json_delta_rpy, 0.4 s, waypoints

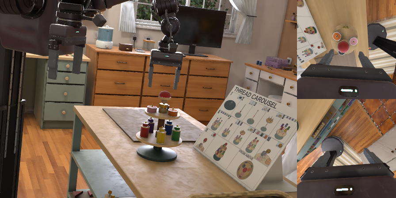R 367 -354 339, -1 0 -100, 0 -100 0, 110. L 495 125 261, 0 0 -100, -93 -38 -1, 80. Base. Camera 914 -1335 542, -30 93 -22, 94 33 13

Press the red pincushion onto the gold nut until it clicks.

{"right": {"position": {"x": -0.7, "y": 0.5, "z": -0.1}, "rotation": {"roll": 0.1, "pitch": 0.0, "yaw": 0.0}}, "left": {"position": {"x": -77.3, "y": 22.8, "z": 19.9}, "rotation": {"roll": 0.0, "pitch": 0.1, "yaw": 0.0}}, "base": {"forward": 0.1, "left": 0.0, "turn_left": 0.0}}
